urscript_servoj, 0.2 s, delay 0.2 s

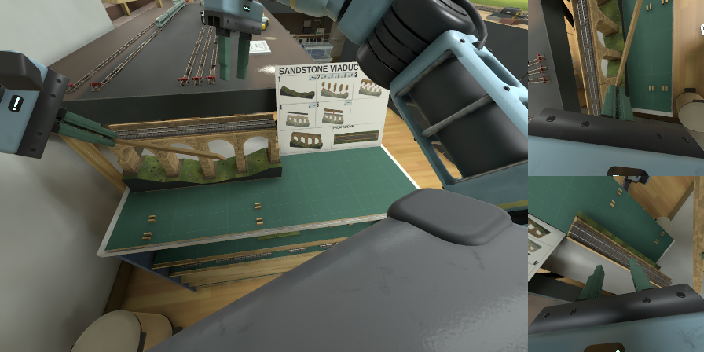R joints 135 21 -81 54 110 -109 11, 596 -155 322, -12 22 -97, -48 84 25, 44. L joints -41 136 90 108 -79 67 -64, 528 106 284, 34 -42 -84, -66 54 -53, 4. Torso joints 394. Base. Head -26 50. Camera 188 -34 473, 58 -28 -77, -43 -90 0
servoj([2.3619, 0.3583, -1.4126, 0.9353, 1.9234, -1.9087, 0.1948]) # right
rq_move(152) # right
servoj([-0.7092, 2.3811, 1.5667, 1.8903, -1.3793, 1.1709, -1.1139]) # left
rq_move(246) # left
set_torso([0.394])
set_base([0.000, 0.000, 0.0000])
set_head([-0.4468, 0.8729])

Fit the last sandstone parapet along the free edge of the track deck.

servoj([2.4540, 0.4741, -1.5715, 1.0902, 1.8208, -1.8795, 0.1397]) # right
servoj([-0.6430, 2.3934, 1.5107, 1.7744, -1.3057, 1.3699, -0.9997]) # left
rq_move(255) # left
set_base([0.000, 0.000, 0.0002])
set_head([-0.4446, 0.8730])
